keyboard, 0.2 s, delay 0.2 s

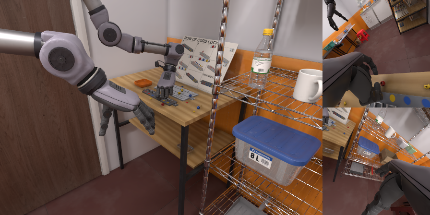R -92 286 447, 0 100 0, 97 0 25, 96, tips 15 -12 123, 26 105 124, 5 106 125, -16 106 122, -40 102 103. L 4 435 942, -1 100 1, 33 -1 94, 9, tips 15 -29 108, 22 -64 109, 5 -44 74, -11 -40 66, -27 -37 59. Base. Camera 1273, 0 45 89, 100 1 0

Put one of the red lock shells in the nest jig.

-
